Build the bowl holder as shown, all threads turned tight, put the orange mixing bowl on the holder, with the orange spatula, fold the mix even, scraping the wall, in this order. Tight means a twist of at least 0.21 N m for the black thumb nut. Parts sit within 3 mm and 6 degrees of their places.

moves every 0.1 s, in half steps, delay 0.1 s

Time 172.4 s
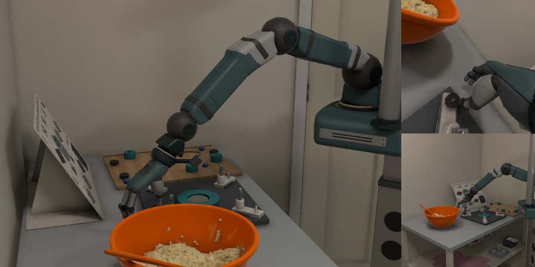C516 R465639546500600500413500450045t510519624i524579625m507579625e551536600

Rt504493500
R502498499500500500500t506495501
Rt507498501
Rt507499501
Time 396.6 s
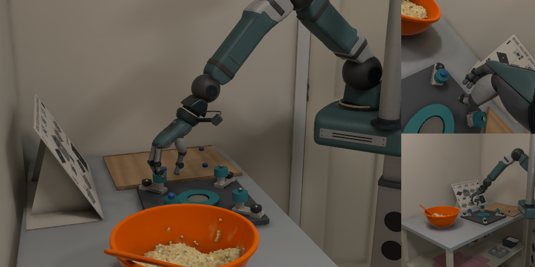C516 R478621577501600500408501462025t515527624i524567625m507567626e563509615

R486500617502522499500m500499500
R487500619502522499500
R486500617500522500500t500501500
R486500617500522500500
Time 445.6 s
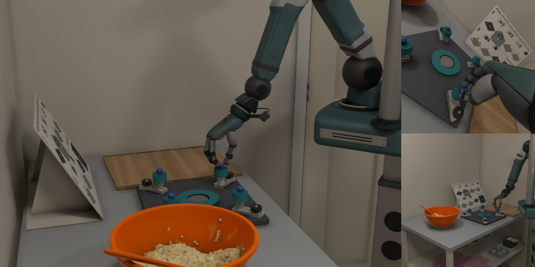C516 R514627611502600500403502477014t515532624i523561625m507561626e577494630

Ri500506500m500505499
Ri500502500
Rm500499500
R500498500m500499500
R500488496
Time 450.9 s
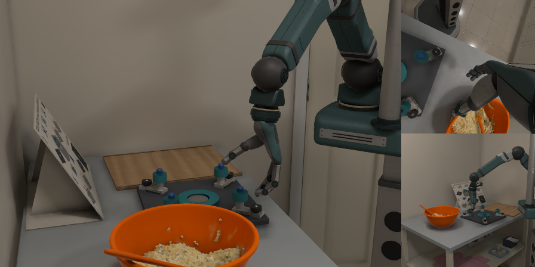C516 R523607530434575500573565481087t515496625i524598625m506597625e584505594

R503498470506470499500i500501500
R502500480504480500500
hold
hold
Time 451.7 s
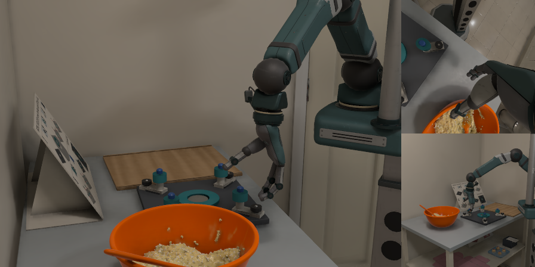C516 R524607523436576488576565502092t515493625i524600625m506600625e583509589

R503498467506468499500t500497499i500503500m500503500
R503498467506468499500
R502498466506468499500t500497499i500502499m500503500
R502500466506468499500
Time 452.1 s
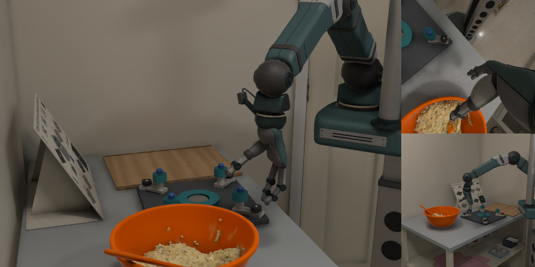C516 R525607515441577477574563523096t515490623i524604625m506603625e582514585

R501500468505470497500t501498499i500502499m500503500
R502498473505474497500t501498500
R501500478503478498500i500501500
R500500486
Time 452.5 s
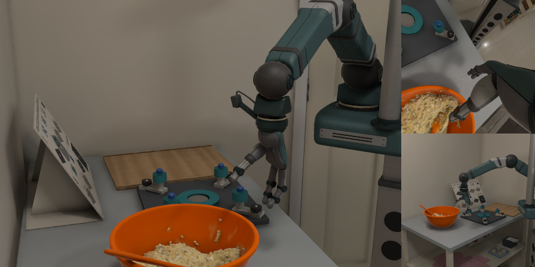C516 R525607508448580469569560541096t515488623i524606624m507606625e581519581

R500500496500496500500
hold
hold
hold
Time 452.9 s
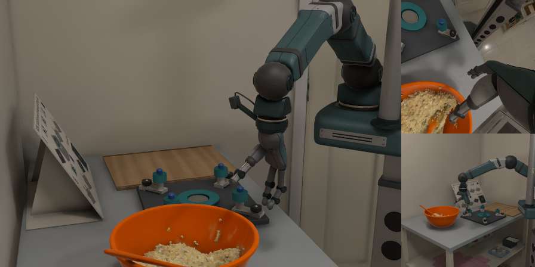C516 R525607507449580467567560543096t516488623i524606624m507606625e581521580

hold
hold
hold
Ri499500500
Ri498500500m499500500
Ri497500500m498500500
Rm498500500
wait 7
R499504498t500503501i500498501m500499500
R496510498t500507502i500496501m500498500
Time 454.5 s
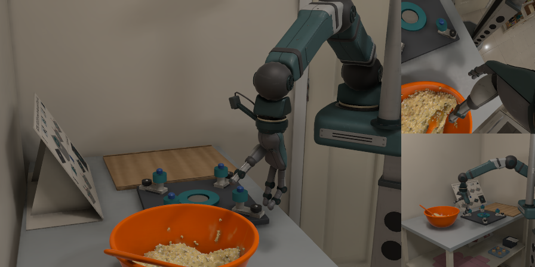C516 R525607507449580467567560543096t516488623i521606624m504606625e581521580

R496514498t500504501i500496501m500495500
R496514498t499505501i500493501m500490500
R495512496t499505500i500494500m500495500
R493512497i500495500m500495500
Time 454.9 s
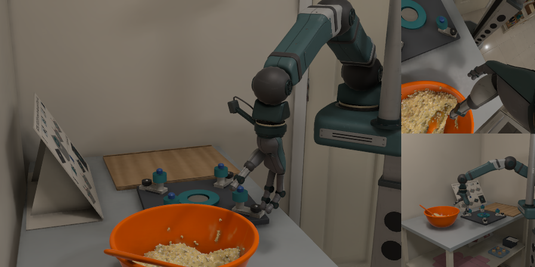C516 R525610507449580468567560543093t516493624i521601625m504601625e580523579

R493514497t500504500i500496500m500495500
R494514499t500509500i500495500m500490500
R496514498t500504500m500495500
R496512498t500509500i500491500m500495500
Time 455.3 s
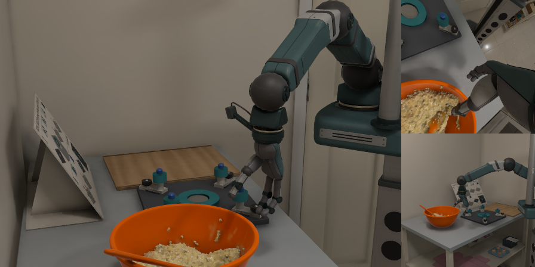C516 R523613506449580468567560543076t515501625i521593626m505591625e579526578

R494514499t500503500i500496500m500495500
R493514497t500509500i500491500m500490500
R493514497t500503500i500496500m500495500
R493516497t500503500i500496500m500495500
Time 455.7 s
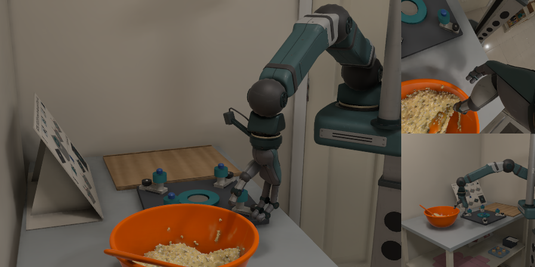C516 R522616505449580468567560543064t515507625i521586626m505586625e578528577

R492522495t500502500i500496500m500496500
R490528495t500503500
R487534491t500503500
R487536491t500504500
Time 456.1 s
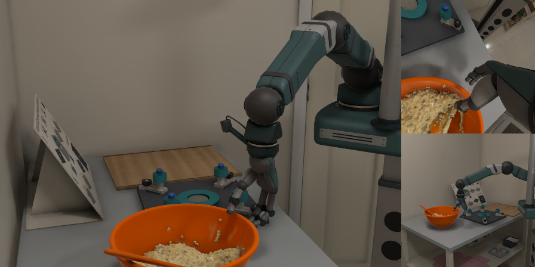C516 R520620504449580468567560543054t515511625i521580626m505580625e576532575

R486538492i500498500m499499500
R486536492i501500500m499500500
R487530491
R491524494
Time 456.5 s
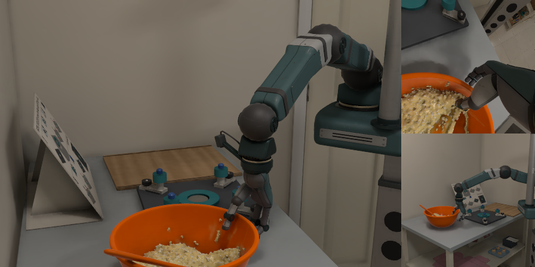C516 R517628503449580468567560543050t515514625i521579626m504579625e574540573

R496514498
hold
hold
Rt500505500i499495500m500495500
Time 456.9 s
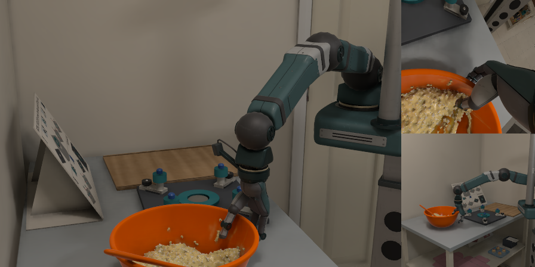C516 R516631502449580468567560543050t515514625i522580626m504579625e573543572

hold
Ri500495500m500495500
Rt500504500i500494500m500495500
Rt500505500i500494500m500495500
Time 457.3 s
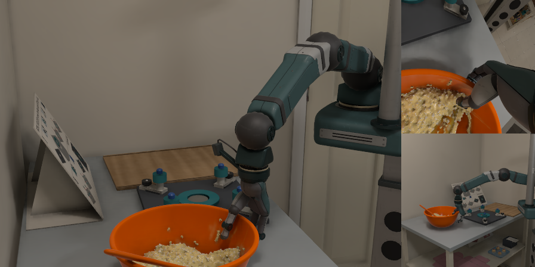C516 R516631502449580467567560543040t515519625i521575626m504574625e573543572

Ri500494500m500495500
Rt500505500i500494500m500495500
Rt500505500i500494500m500495500
Rt500506500i500494500m500495500
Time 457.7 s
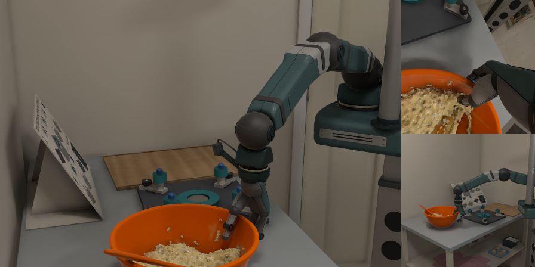C516 R516631502449580467567560543028t515524625i521567626m504568625e573543572

Rt500506500i500494500m500495500
Rt500506500i500494500m500495500
Rt500505500i500494500m500495500
Rt500506500i500494500m500495500
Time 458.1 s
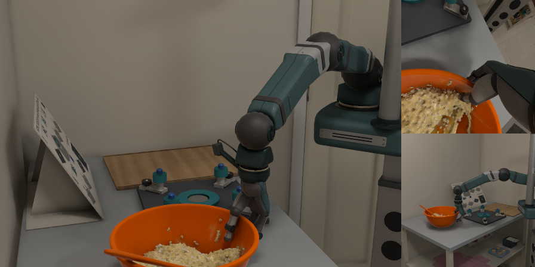C516 R516631502449580467567560543015t515531625i521560626m504562625e573543572

Rt500506500i500493500m500495500
Rt500506500i500493500m500494500
Rm500494499
R500500500t500500499i500498499m500494500
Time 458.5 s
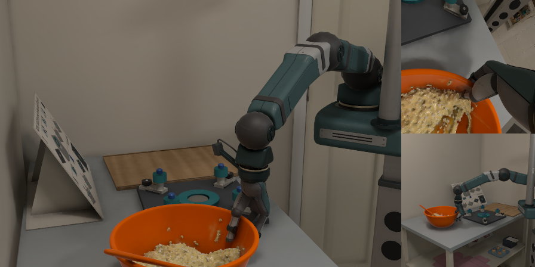C516 R516631502449580468567560543003t515536625i521554627m504555626e573544572

Rt501514495i499488496m501497498
Rt502526489i498481492m501493496
Rt504533483i497475487m501490493
Rt504531485
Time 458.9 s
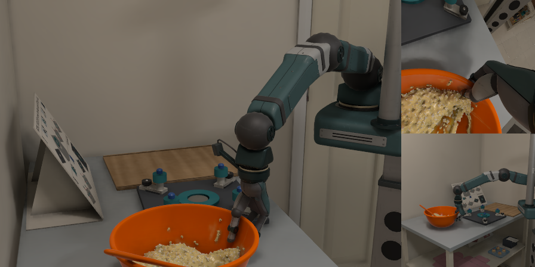C516 R516631502450580468567560544000t516540624i522552626m504554625e573544572

hold
hold
Rt504530485
hold
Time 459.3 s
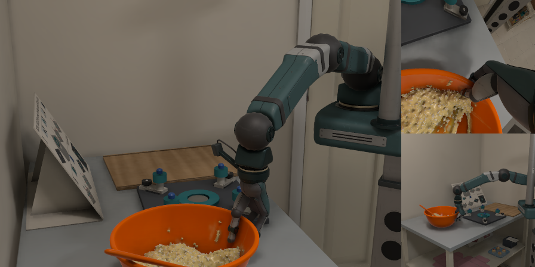C516 R516632502450581468568559544000t516540624i522552626m504553625e573544572

R499496498
hold
hold
hold
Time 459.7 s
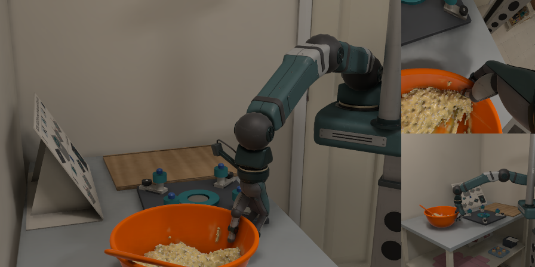C516 R516631502450581468568559544000t516541623i522553626m504553625e573545572

hold
hold
hold
R499490498
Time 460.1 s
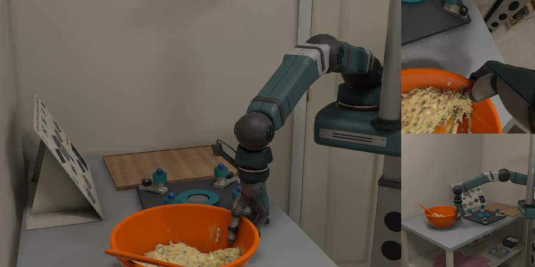C516 R516631502450581468568559544000t516541623i522553626m504554625e573545572

R499482498
R500474500
R503468501
R502456499t504528486i496473486
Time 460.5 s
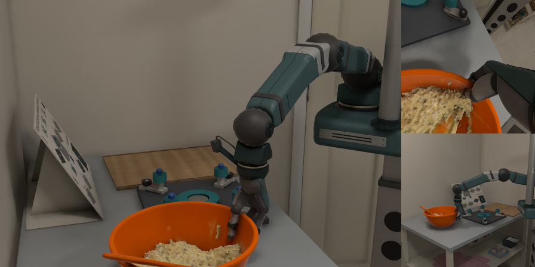C516 R516629502450581469568559544000t516541623i522554626m504555625e573544572

R501444497t504527487i496473487m501487494
R499434498
R502424499
R502426499
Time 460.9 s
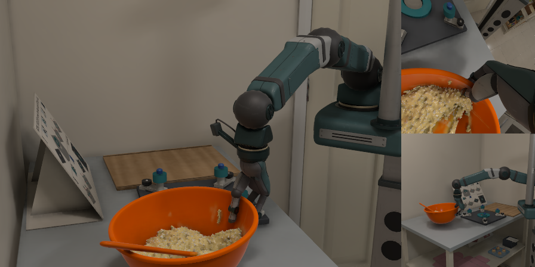C516 R516619502451582470569557545000t516542623i522555627m504556625e574541573

R499434498
R499450498i496471485m501487493
R499464498i496472486
R499478498
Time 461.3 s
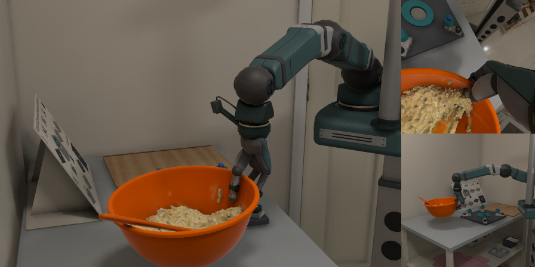C516 R516607502451582470569557545000t516542623i522555627m504555625e575536574

hold
Rt503526488
R501492497
hold
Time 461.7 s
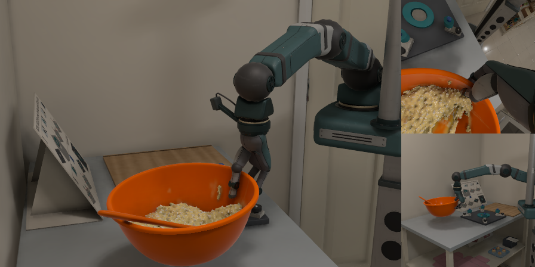C516 R516607502451582470569557545000t516542623i522555627m504555625e575536574

hold
hold
hold
hold
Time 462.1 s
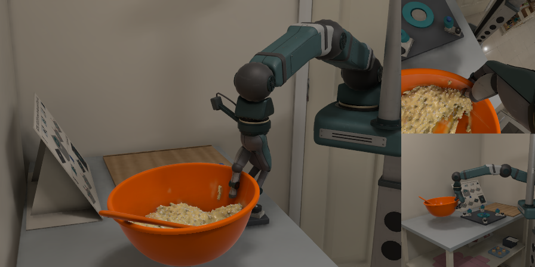C516 R516606502451582470569557545000t516542623i522555627m504555625e575536574

R499492498
R498490497
hold
hold
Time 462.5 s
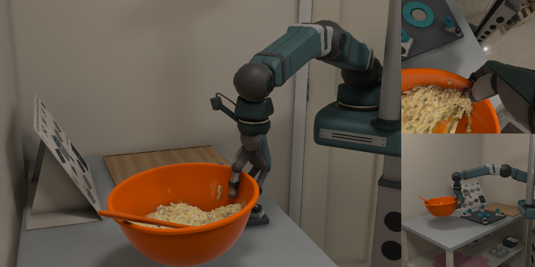C516 R516606502451582470569557545000t516542623i522555627m504555625e575536574

Rt503525488i496471485
hold
hold
hold
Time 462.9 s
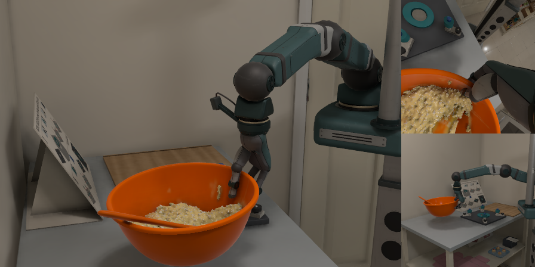C516 R516606502451582470569557545000t516542623i522555627m504555625e575537574

hold
hold
hold
hold
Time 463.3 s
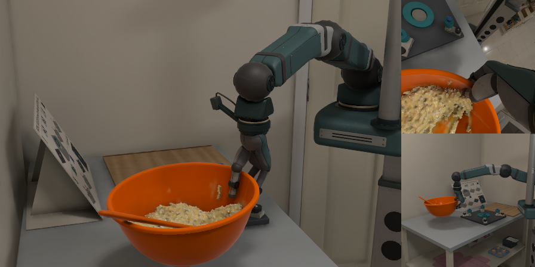C516 R516606502451582470569557545000t516542623i522555627m504555625e575537574

hold
hold
hold
hold
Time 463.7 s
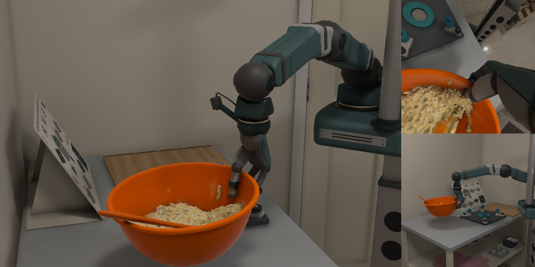C516 R516606502451582470569557545000t516542623i522555627m504555625e575537574

R499492498
hold
hold
Rt503524489
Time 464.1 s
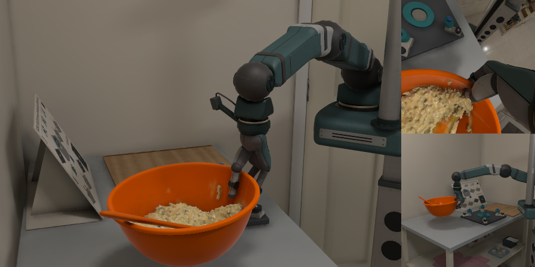C516 R516606502451582470569557545000t516542623i522555627m504555625e574537574

hold
hold
Ri496470484m500486493
hold
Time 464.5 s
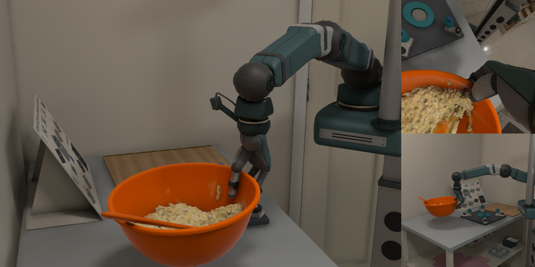C516 R516606502451582470569557545000t516541623i522554627m504556625e574537574

hold
hold
R499476503492504505500
R499464510492510505500
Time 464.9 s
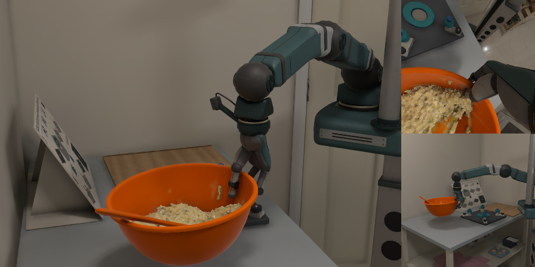C516 R516606502451582471569557545000t516541623i522555627m501554625e575536574

R498468520491520508500
R497484530491530508500
R498492534493534507500
R496492535493534507500
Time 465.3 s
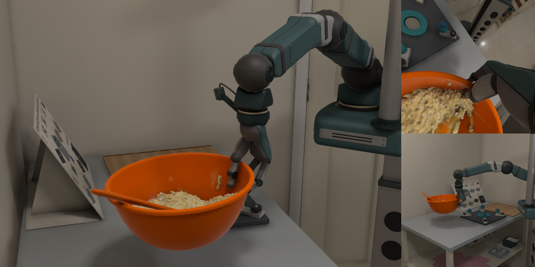C516 R516603507446581478574558533000t515541623i522554626m501554625e575530577

R496492535493534507500
R496492535493534507500t502524489m504487493
R498492534494534506500
R498492534494534506500
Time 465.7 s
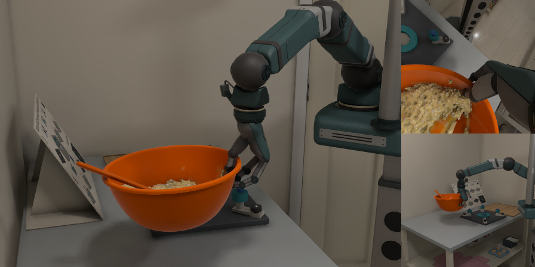C516 R515603514441580491579560513000t516541623i522555627m501553624e576524581

R497492537494534506500
R496492538496534505500
R497492537496534505500
R496492535496534505500
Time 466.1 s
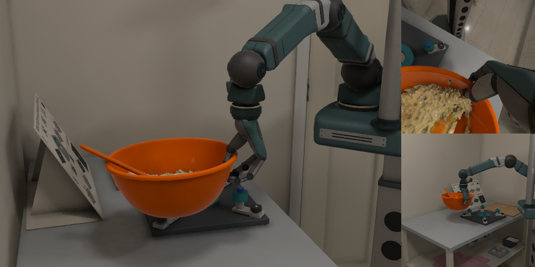C516 R514603522440580506580560493000t516541623i522554627m502553624e576520584

R496492535496534505500
R495492536496534505500
R496492538498536504500t501524490m503488493
R496492538498536504500
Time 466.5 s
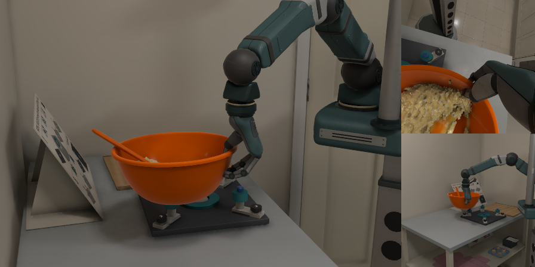C516 R513603530443580520575560473000t516541623i522554627m502553624e575516588

R495492536498536504500
R495492536498534504500
R495492536499534503500
R496492538499536503500
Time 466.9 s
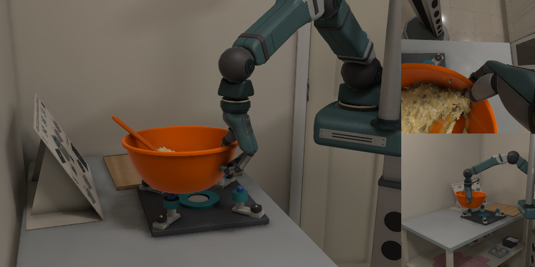C516 R512602538450580533565560454000t516541623i522555627m503554625e575513591

R496494538502536503500
R493492538502536503500t500524490i497469483
R494492539505536504500
R496494538504536502500
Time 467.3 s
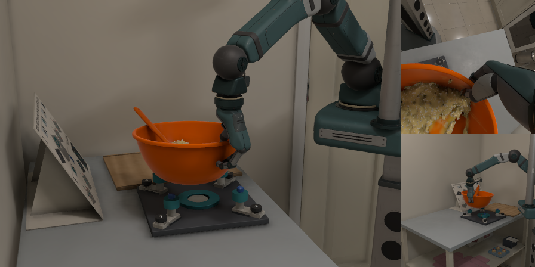C516 R511602546460580545551560438000t516541623i521555627m503554625e574511595

R495498534507534503500
R495504529507528503500
R497518521507518503500
R500528514509510504500
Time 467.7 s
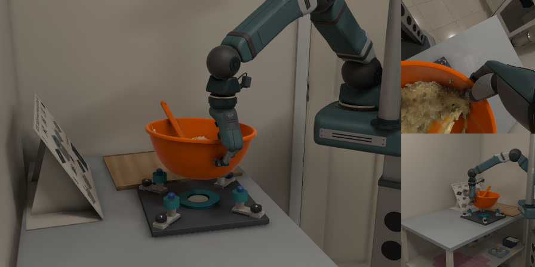C516 R510604553471580553536560428000t516541623i521555627m503553624e573509598

R503528508
R502522503m501489494
R503510501
hold
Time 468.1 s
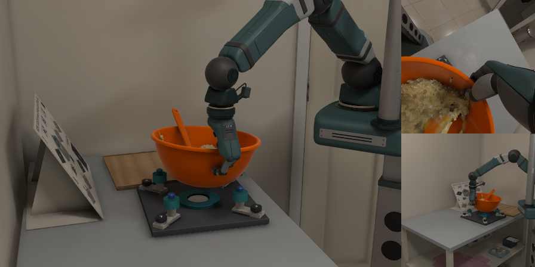C516 R510611554473580553534560427000t516541623i521555627m503552624e571511598

hold
hold
R503492501511500503500
hold
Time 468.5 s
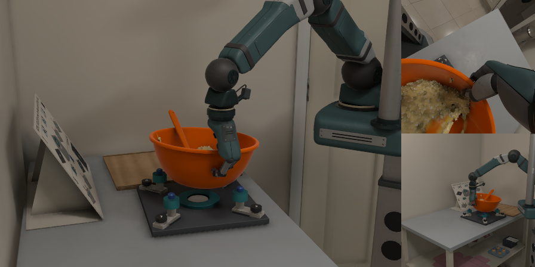C516 R510611554473580553534560427000t516541623i521555627m502552624e571511598

hold
R503492501512500500500t499523490
hold
hold
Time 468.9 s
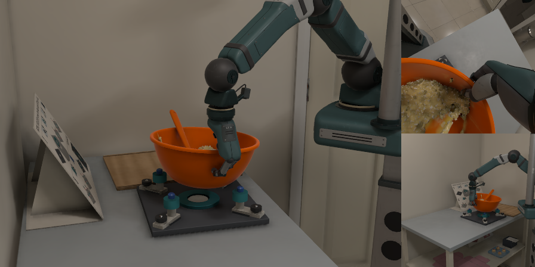C516 R510611555474580554535560428000t516541623i521555627m502552624e571512598

hold
hold
hold
hold
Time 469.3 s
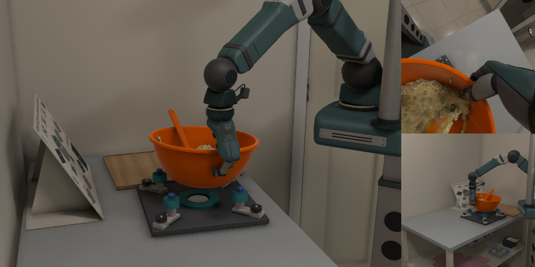C516 R510611555474580554535560428000t515541623i521555627m502552624e571512597

hold
hold
Ri498467482m503489494
R503496498
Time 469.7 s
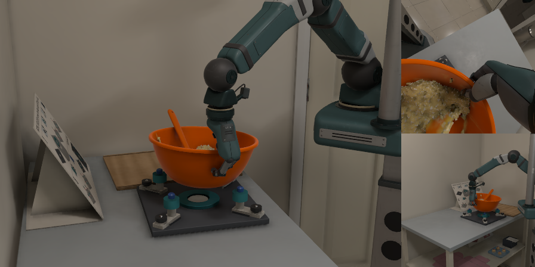C516 R510611555474580554535560428000t515541623i521555627m502552624e571512597

R499502498512502500500
R494510499513502499500m501490494
R489520497515502498500
R487524494517502497500
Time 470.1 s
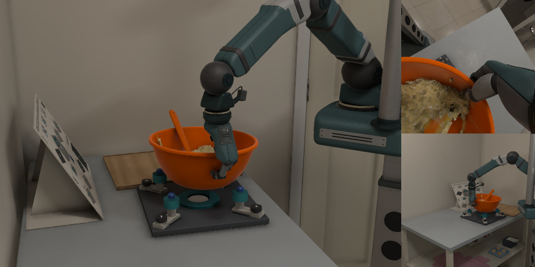C516 R508613555476579556535561429000t516541623i521555627m504553624e569514597

R489524493516502495500
R492522491517502497500
R499518491
R505516490511500503500
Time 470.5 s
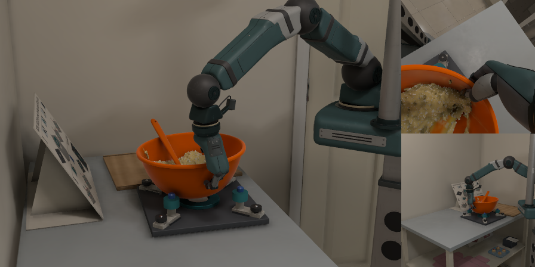C516 R504619555481578560538562431000t515541623i521554627m504554624e563523594

R509516492i497467481m501489495
R509514492
R508512495
R508510495t500524489m500492496
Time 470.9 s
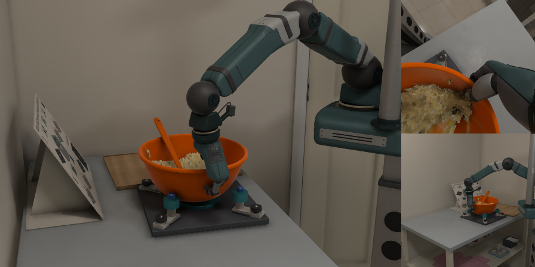C516 R505623554481578560538562431000t516540624i521553626m505552624e562526593

R507506496
R505502497
hold
hold
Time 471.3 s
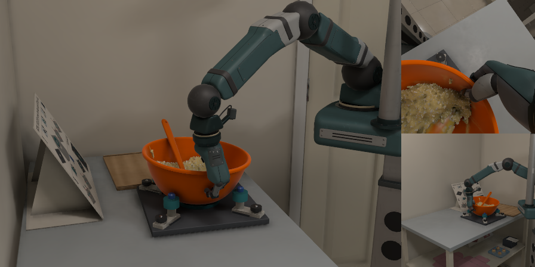C516 R505624554481578560537562431000t516540624i521553626m504552624e562526592

hold
hold
hold
hold
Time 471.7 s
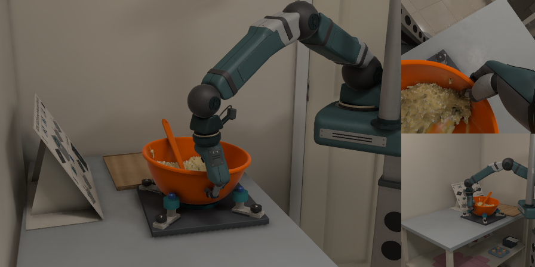C516 R505624554481578560537562431000t516540624i521553626m504552624e562526592

hold
hold
R504502500500498500500t499513496i498483493m500497499
Rt501500500i500499500m500499500
